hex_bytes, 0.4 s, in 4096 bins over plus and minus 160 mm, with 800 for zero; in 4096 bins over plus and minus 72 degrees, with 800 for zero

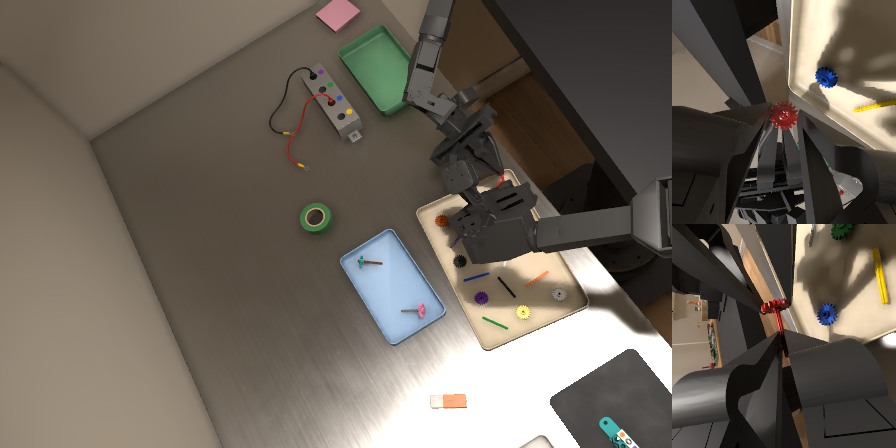R 45 1113 588, 66 56 -50, -69 72 -11, 3. L 49 1108 547, 26 59 77, -85 51 -10, 25. Camera 1188, -21 89 41, 97 23 0

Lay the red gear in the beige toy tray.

8167D78308077EB7EBFFF7B17CB892808811809C78
